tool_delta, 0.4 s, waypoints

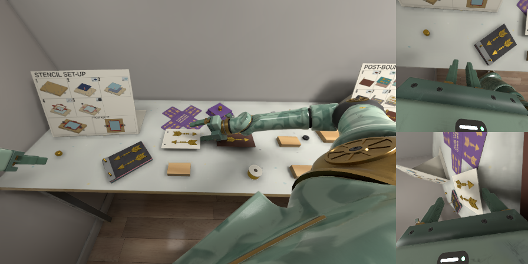R 0 473 439, -87 45 22, 46 89 -2, 90. L -478 366 226, 8 88 47, 98 0 -17, 19. Base. Head -34 47. Camera 537, 0 73 68, 100 0 0

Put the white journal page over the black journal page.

R497495519499500500500 L500500500 B500500500
